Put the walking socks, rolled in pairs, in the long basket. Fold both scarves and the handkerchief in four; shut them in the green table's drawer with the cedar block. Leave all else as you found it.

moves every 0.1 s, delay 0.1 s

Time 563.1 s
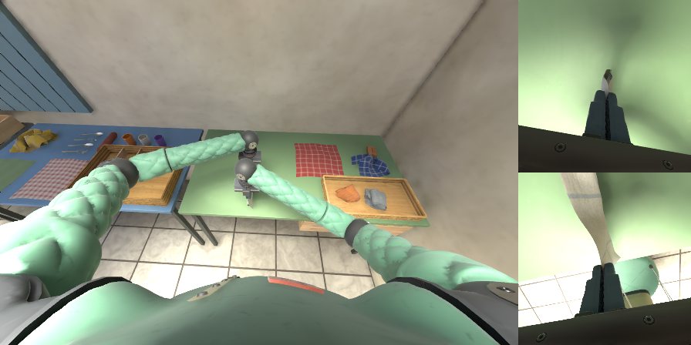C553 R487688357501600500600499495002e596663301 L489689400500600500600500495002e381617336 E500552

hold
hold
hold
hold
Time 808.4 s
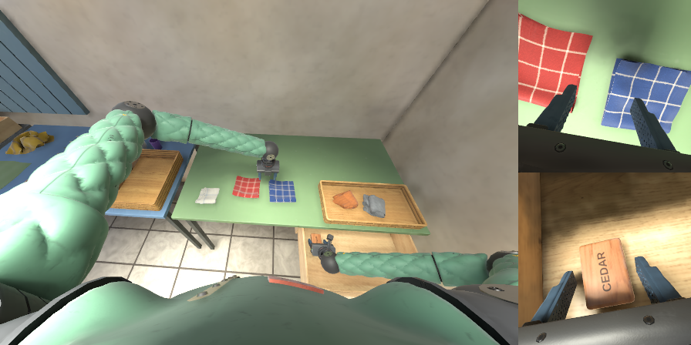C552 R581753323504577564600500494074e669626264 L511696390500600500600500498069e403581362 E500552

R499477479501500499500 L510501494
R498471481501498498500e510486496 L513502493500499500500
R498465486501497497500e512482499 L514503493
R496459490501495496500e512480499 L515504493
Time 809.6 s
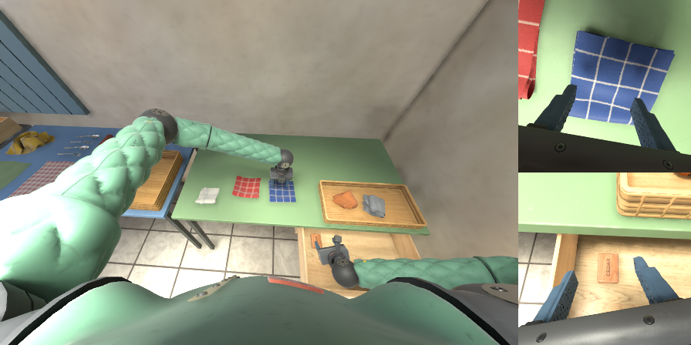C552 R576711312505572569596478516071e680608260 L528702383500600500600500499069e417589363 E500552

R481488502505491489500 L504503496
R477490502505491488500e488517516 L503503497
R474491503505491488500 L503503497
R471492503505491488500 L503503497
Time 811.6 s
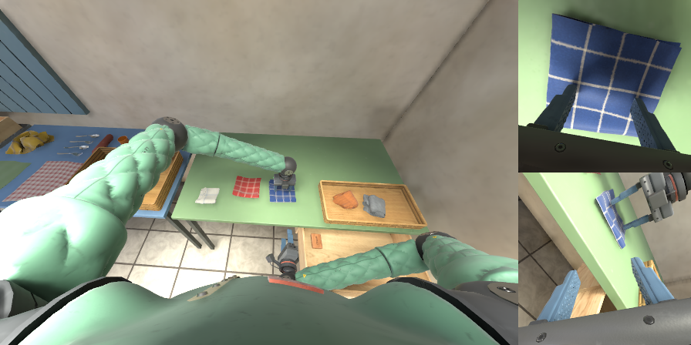C552 R530707318508526596524406524065e640648284 L533712381500600500600500499069e424595362 E500552

R488511500508496488500e487513494 L499503499
R489511500507496489500e488512493 L499503498
R491510500507497490500e491511489 L499503499
R493509499506498492500e493509492 L499502499
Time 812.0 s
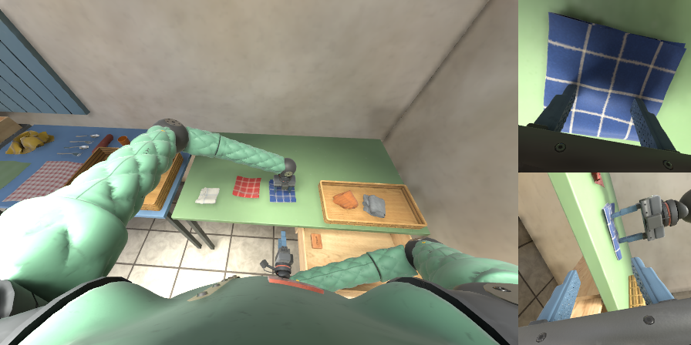C552 R526712318507514599506401514065e635654280 L533715381500600500600500499069e424597361 E500552

R495506499504498494500 L499501499
R497502500
hold
hold
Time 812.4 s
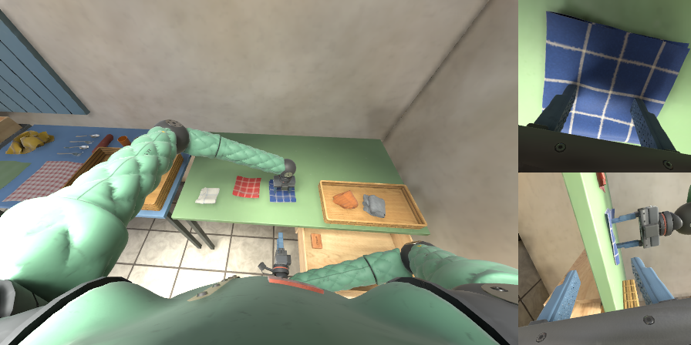C552 R525714318505510599501401510065e634656279 L532715381500600500600500499069e425597361 E500552

hold
hold
hold
R500499499 L498498499
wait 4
L499500499
L499501499
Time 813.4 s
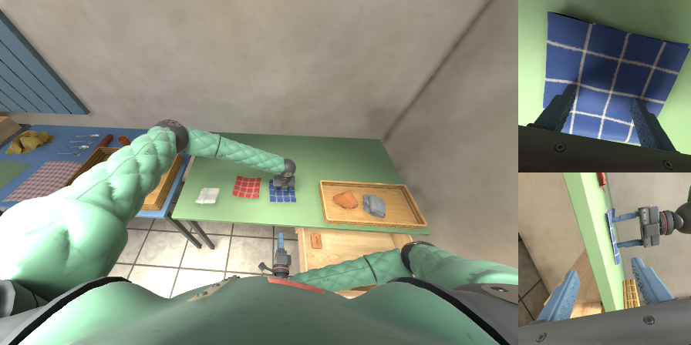C552 R525714318505510599501401510065e634655279 L532715381500600500600500499069e424597361 E500552

L499501499
L500500499
L500501499
L499501499
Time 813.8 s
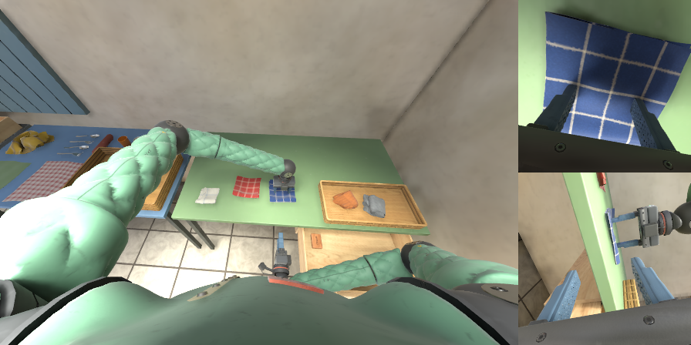C552 R525714318505510599501401510065e634655279 L532716381500600500600500499069e425598361 E500552

L499501499
hold
L499501499500499500500
hold
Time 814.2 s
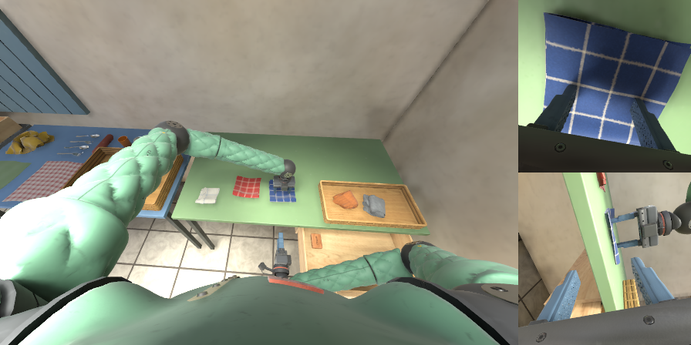C552 R525714318505510599501401510065e634656279 L532716381500600500600500499068e425598361 E500552

hold
L499501497
L498501496
L498501494
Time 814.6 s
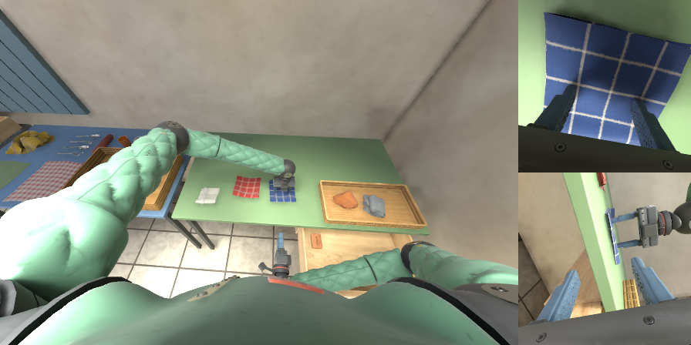C552 R525714318505510599501401510065e634655279 L532716381500600500600500500069e424598361 E500552

L498501492
L497501490
L497501490500501501500
L497501490
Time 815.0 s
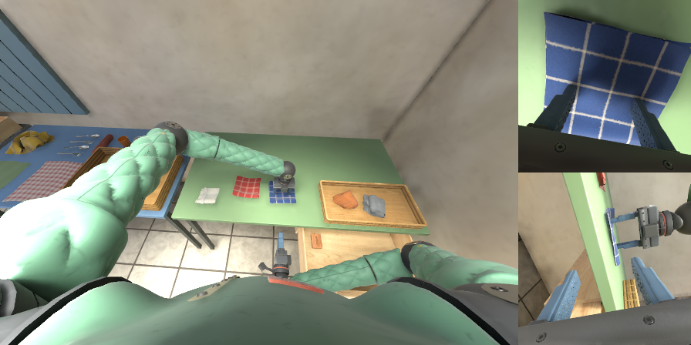C552 R525714318505510599501401510065e634655279 L532716378500600500600500500069e423598361 E500552

L497501490
L497501490
L497501491
L497501492
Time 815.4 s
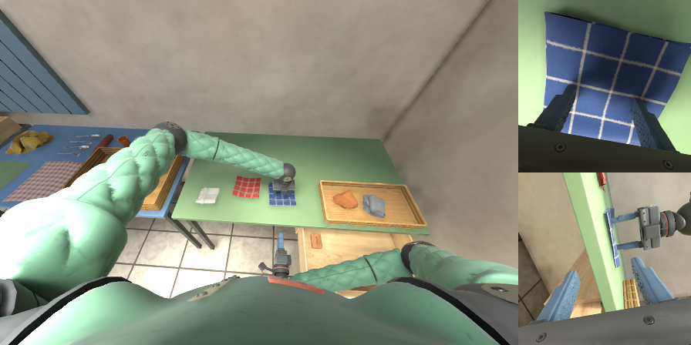C552 R525714318505510599501401510065e634655279 L532716375500600500600500499069e423599361 E500552

L498501494
hold
hold
L498501497
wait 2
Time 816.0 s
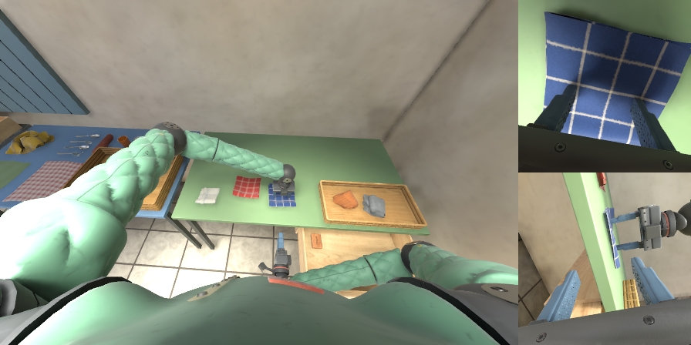C552 R525714318505510599501401510065e634655279 L531716374500600500600500499069e422599361 E500552

L498501495
L498501492500501500500e503501500
L497501488
L496501485
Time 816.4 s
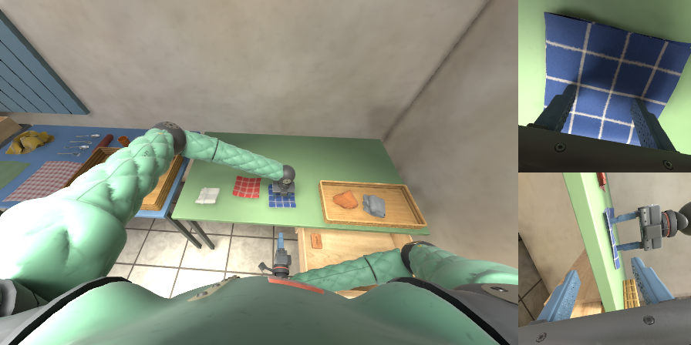C552 R525714318505510599501401510065e634655279 L531716372500600501600500498069e421598361 E500552

L496501482500501501500
L496501481
L496501481499501500500
L496501481499501500500e500502499
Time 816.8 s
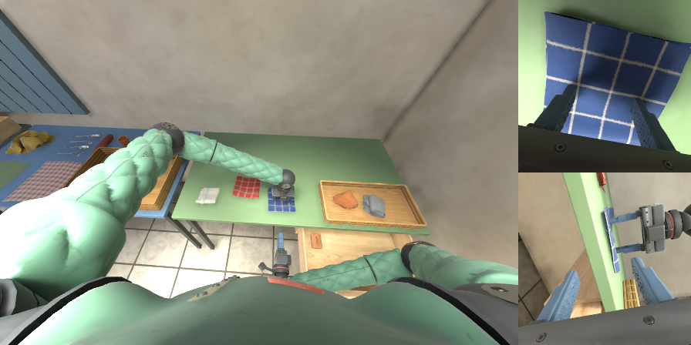C552 R525714318505510599501401510065e634656279 L530716365500600501600500497069e420599360 E500552

L496501480
L496501480500501501500
L495501480
L495501480
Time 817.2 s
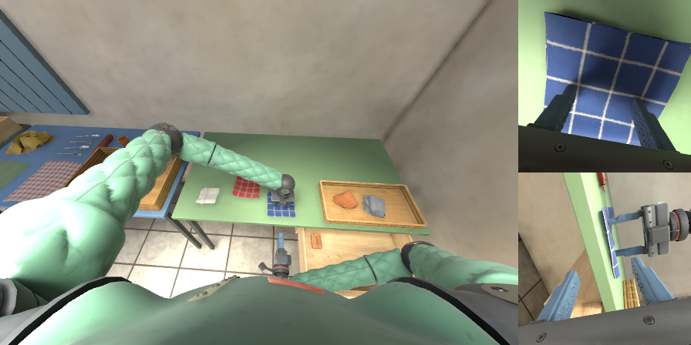C552 R525714318505510599501401510065e634656279 L529716358500600501600500496069e419600360 E500552

L496501480499501500500
L496501480
L496501481500502501500e502502500
L496501481e503501500
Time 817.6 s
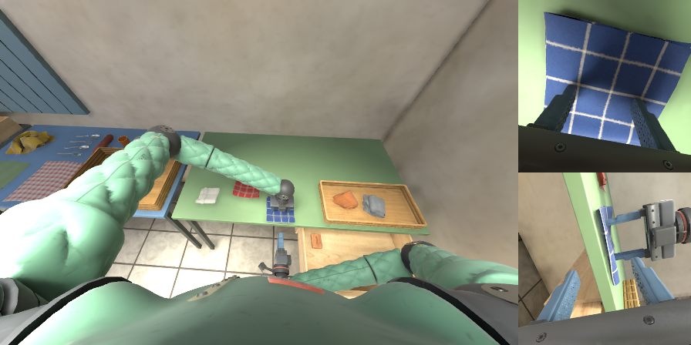C552 R525714318505510599501401510065e634655280 L527716350500600500600500495069e417600359 E500552

L497501482e501503499
L496501483499501500500e500504498
L496501487
L497501490
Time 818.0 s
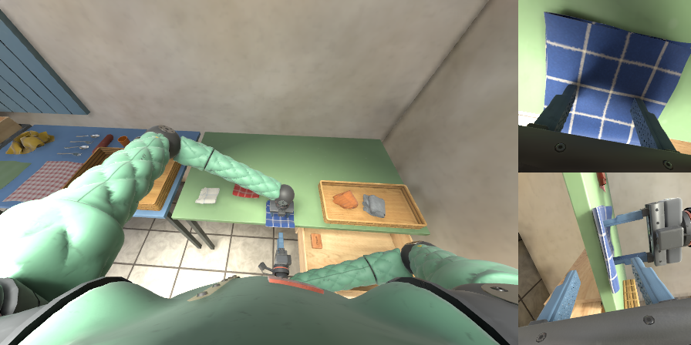C552 R525715319505510599501401510065e634656280 L526716345500600500600500494069e416601359 E500552

L498501493
hold
hold
hold
R499499501500500499497
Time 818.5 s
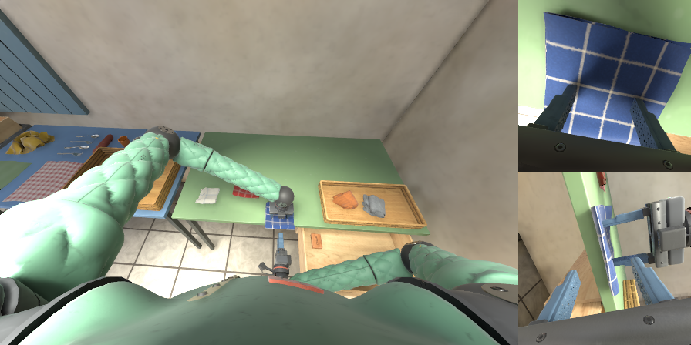C552 R525715319505510599501401510065e634656280 L526716343500600500600500494069e416601359 E500552

R500500503501500499500
R500500506
R500501509501500500497
R500501511502500500500
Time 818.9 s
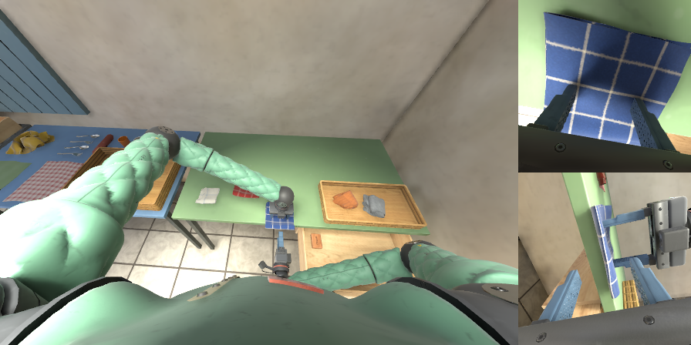C552 R525715321506509599500400509060e634655280 L526716343500600500600500494069e416601359 E500552

R500500511
R500499512502500500500
R500499512
R500499511e499498509
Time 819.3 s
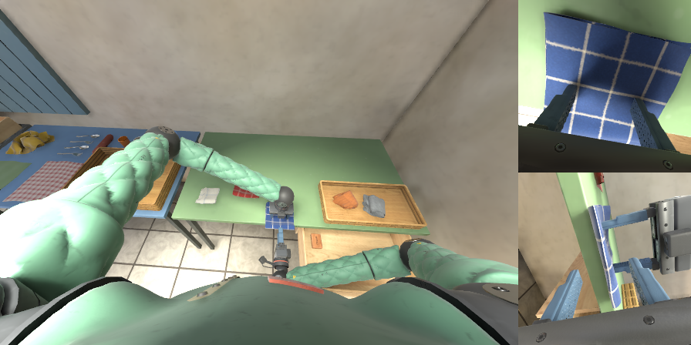C552 R526715327506507600500400507060e633655282 L526716343500600500600500494069e416601359 E500552

R500499511501500499497e499497510
R500499511
R500499510
R499499507
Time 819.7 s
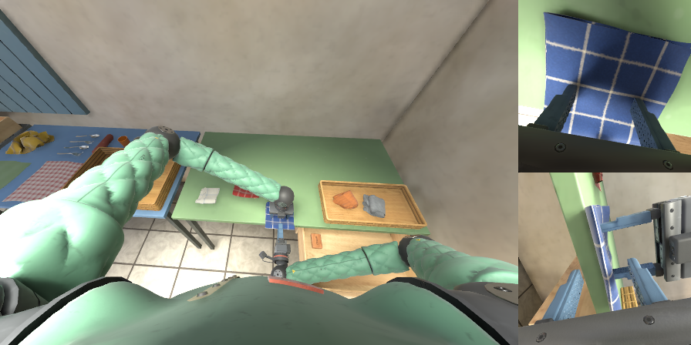C552 R526715332506506600500400506057e633654284 L526716343500600500600500493069e416601359 E500552

R499498505500500500485
hold
R499498500
R499498499500500500486
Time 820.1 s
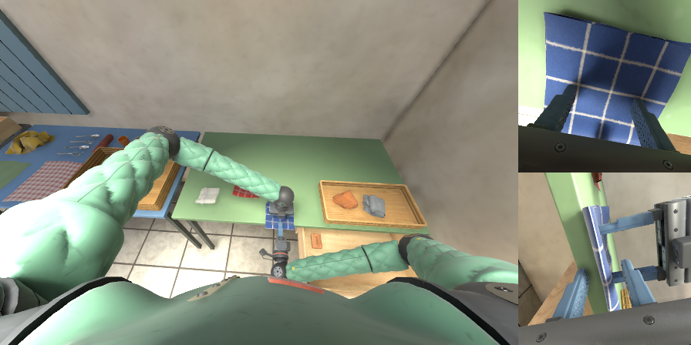C552 R526715333506506600500400506042e633653285 L526716343500600500600500494069e416601359 E500552

hold
R499499499501500500488
hold
R499500499500500500492
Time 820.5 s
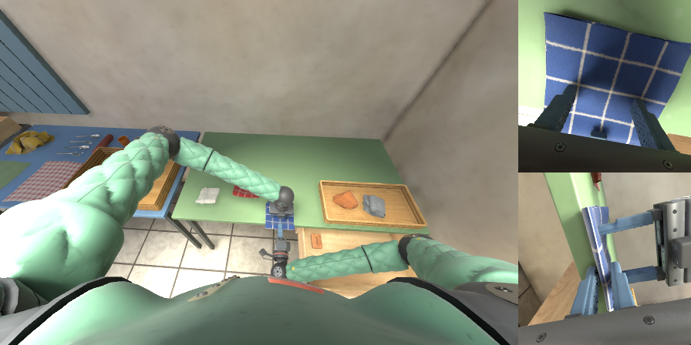C552 R526715333506505600500400505016e633654285 L526716343500600500600500494069e416601359 E500552

R499500499500500500492
R500501499500500500495 L499501498
R499501499
hold
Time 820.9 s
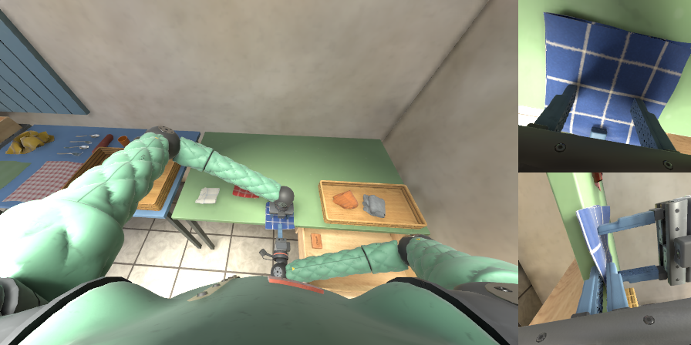C552 R526716333506505600500400505005e633654285 L526716343500600500600500494069e416601359 E500552

R499500499
hold
hold
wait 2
L499495498
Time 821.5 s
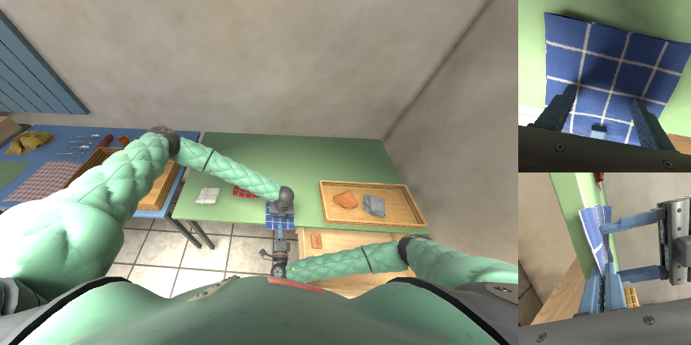C552 R526716333506505600500400505004e633654285 L526716343500600500600500494069e416601359 E500552

L498488498500500501500
L498481500
L496476501e496485505
L492477504e492483505
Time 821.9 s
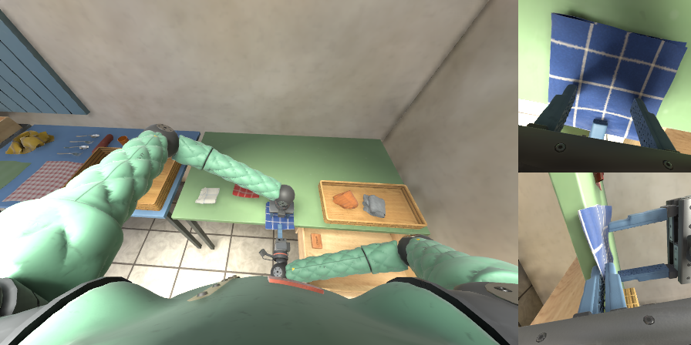C552 R526716333506505600500400505004e633654284 L526711343500600500600500494069e415597360 E500552

L486479509
L480481512
L476482516
L472484520
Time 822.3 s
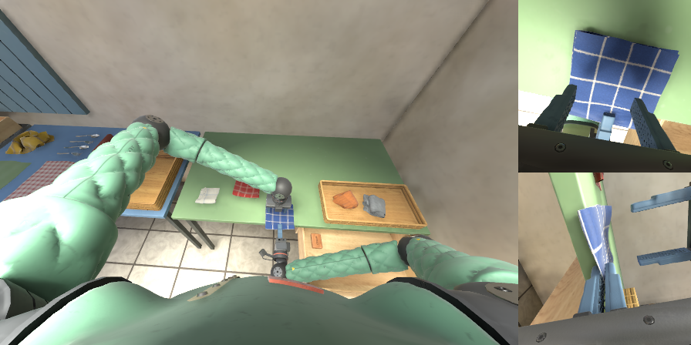C552 R526716333506505600500400505004e633654285 L519702348499600500600501494069e406590361 E500552

L471487521500501500500e475482498
L472490522e478482498
L472493522
L474496522
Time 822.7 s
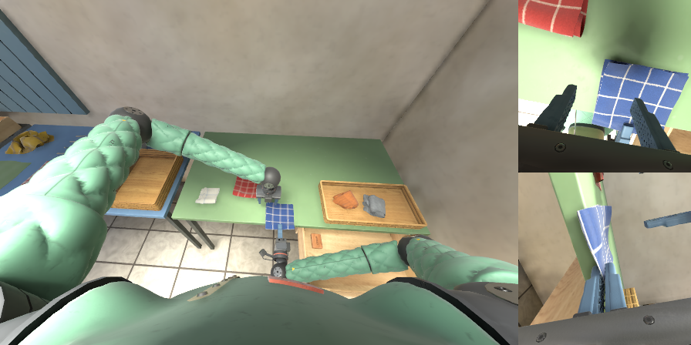C552 R526716333506505600500400505004e633654284 L508698357500600500600500493069e396583359 E500552

L476498521
L477500521
L478500521500501500500e489494497
L478500522
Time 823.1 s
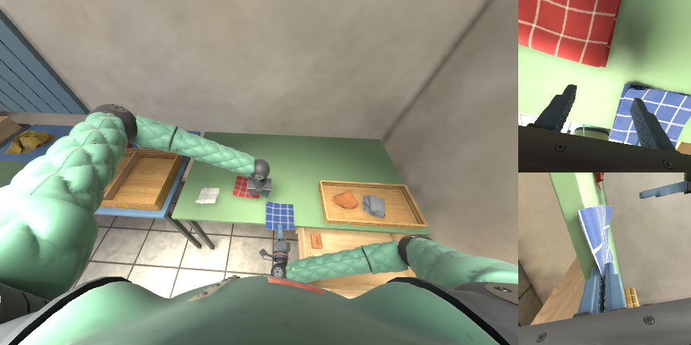C552 R526716333506505600500400505004e633654284 L498698367499600500600501492069e388580357 E500552

L478500523
L478502523
L478503525
L481504523500501500500e495499498
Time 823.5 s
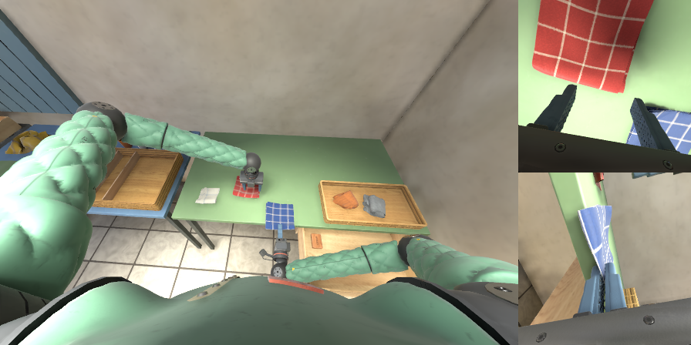C552 R526716333506505600500400505004e633654284 L489698377499600500600501492069e383578355 E500552

L482505521e498500499
L487504515e499501499
L491503510
L495500505
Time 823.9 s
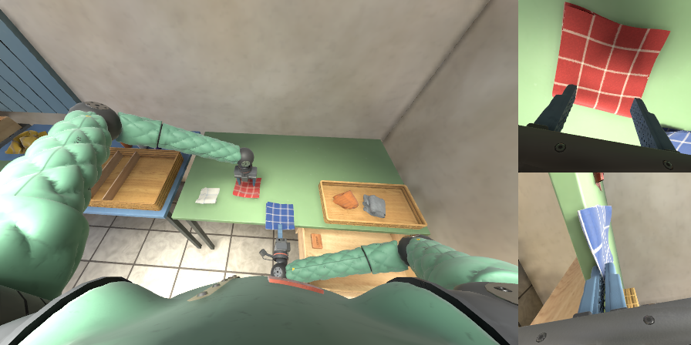C552 R526716333506505600500400505004e633654284 L482701385499600499600500491069e381578354 E500552

L498499501
hold
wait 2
L500499499
L501499499
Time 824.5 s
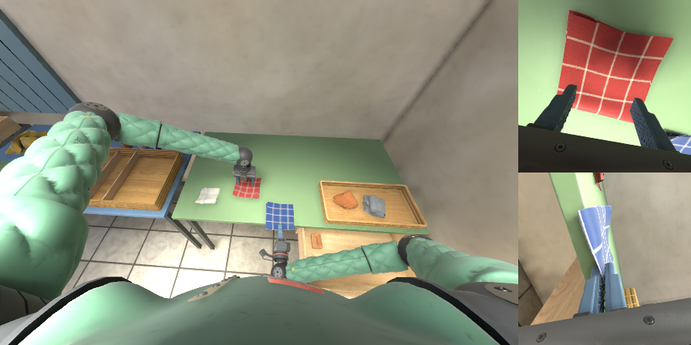C552 R526716333506505600500400505004e633654284 L481701387499600500600501491069e381578354 E500552

hold
hold
hold
R500496500498500500500
R500494500495500500500
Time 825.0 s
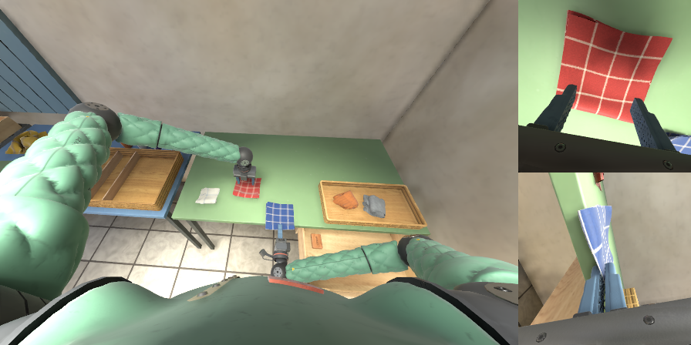C552 R526716333506505600500400505004e633654284 L482701387499600500600501491069e381578354 E500552

R500492500492500500500
R500490499490500501500e509491506
R500488500489500501500
R500487500488500501500
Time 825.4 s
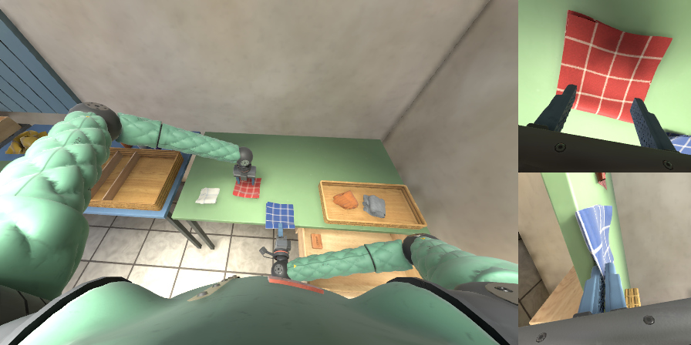C552 R526713333506518598501402518004e638650285 L482701387499600500600501491069e381578354 E500552

R500487501487500501500
R499487502486500501500
R499488503486500501500
R500488503486500501500e509487510
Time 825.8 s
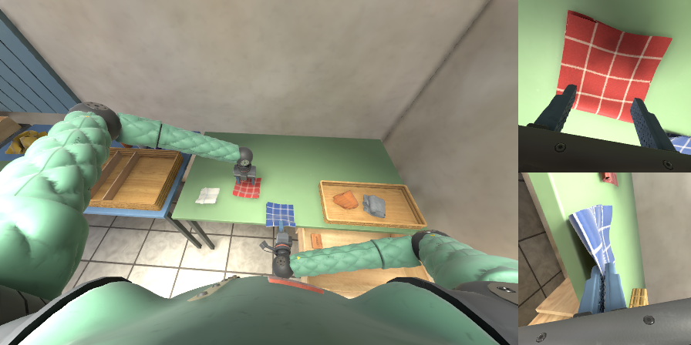C552 R527709334505535594502406535004e641647286 L482701387499600500600501491069e381578354 E500552

R500487503487500500500e507487512
R499486503487500500500
R500487503487500501500
R500487503486500501500
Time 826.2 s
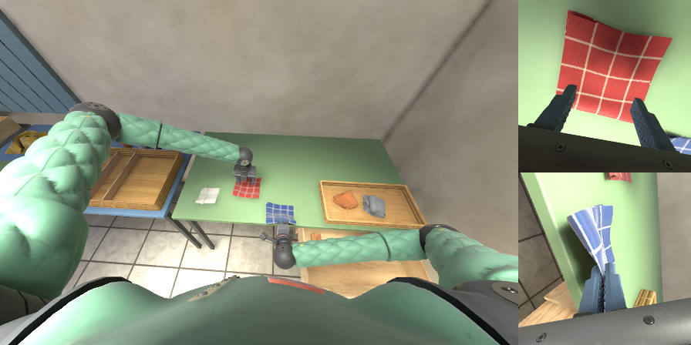C552 R527703336505555583503417555004e646641290 L482701387499600500600501491069e381578354 E500552

R500486503486500501500
R499485502487500501500
R500484503487500501500e504486515
R500483503486500501500
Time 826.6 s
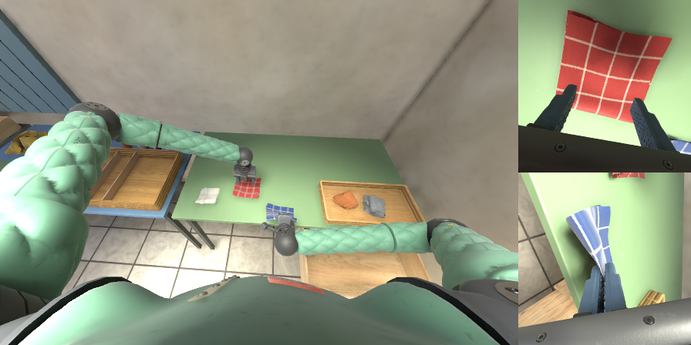C552 R527698337504569572504428569004e648637292 L482701386499600500600501491069e381578354 E500552

R499483504486500501500
R499483503486500500500
R499483502487500500500
R499483501487500501500
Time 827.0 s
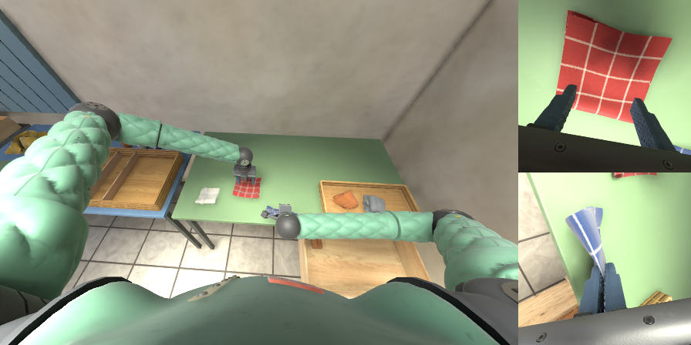C552 R527690339503584554505445584004e649631299 L482701386499600500600501491069e381577354 E500552

R500486499487500501500
R500487498487501501500
R500489496488504502500
R500489494490508502500
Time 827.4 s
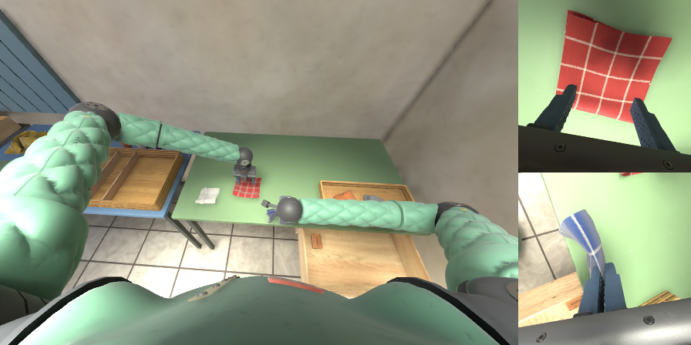C553 R527685339502593537507462592004e650627302 L482701386499600500600501491069e381577354 E500552

R501490491491510502500
R502491489492510503500
R502491487492510503500e502498499
R503492486491510503500
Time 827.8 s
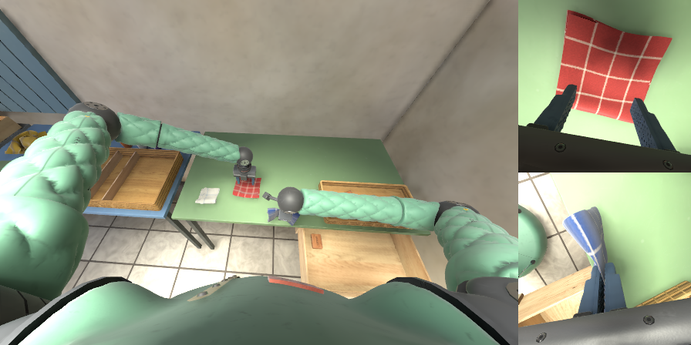C553 R528681335502597525521475595004e650627301 L482701386499600500600501491069e381577353 E500552

R503494486491510503500
R504495485492511503500
R505496485493511502500
R506498485494511501500
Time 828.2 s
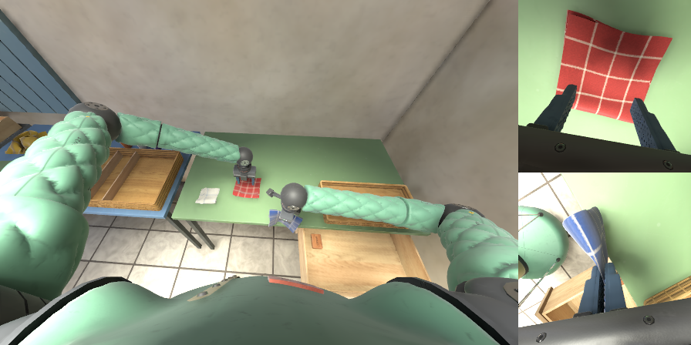C553 R530679329501599512537488592004e652628297 L482701386499600500600501491069e381578353 E500552

R508499484496512501500
R511499484498513501500
R515500484498514501500
R519501483499514501500
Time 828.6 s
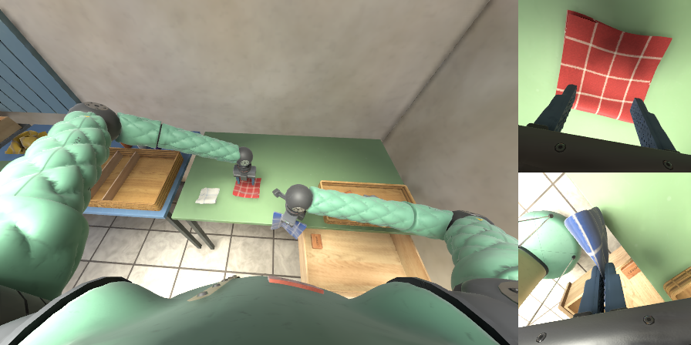C553 R534679323501600507553494585004e657628290 L482701386499600500600501491069e381578353 E500552

R521501481499514500500
R521501482499512500500
R513500489499507500500
R503499496499503500500
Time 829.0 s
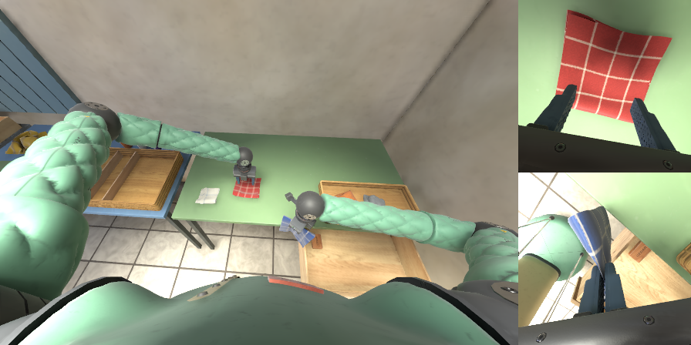C552 R543680316501600505568496573004e664625282 L481701386499600500600501491069e380578354 E500552

R499499499
hold
hold
R510500491500505500500
